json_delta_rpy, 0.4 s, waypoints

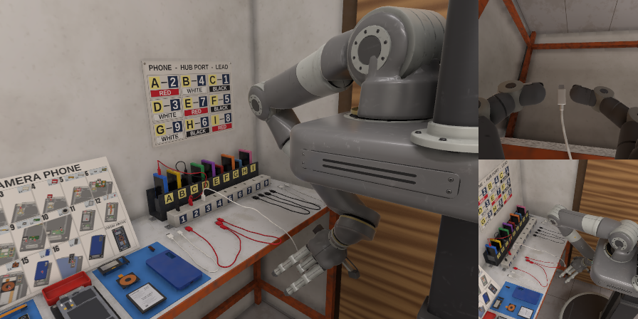R 309 -178 687, 57 -16 -80, 19 98 -6, 27, tips 0 -27 157, 30 125 157, 0 24 160, -30 125 157. Base. Camera -108 535 1267, 68 -68 -27, -72 -70 -4

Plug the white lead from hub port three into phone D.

{"arm": {"position": {"x": 0.4, "y": -6.5, "z": 3.6}, "rotation": {"roll": 4.8, "pitch": 0.2, "yaw": 15.2}, "thumb": {"thumb_x": 0.0, "thumb_y": -0.2, "thumb_z": 0.1}, "index": {"index_x": 0.0, "index_y": 0.5, "index_z": -0.6}, "middle": {"middle_x": 0.0, "middle_y": 0.0, "middle_z": -0.3}, "ring": {"ring_x": 0.0, "ring_y": -0.2, "ring_z": 0.2}}, "base": {"forward": -0.1, "left": 0.0, "turn_left": 0.0}}
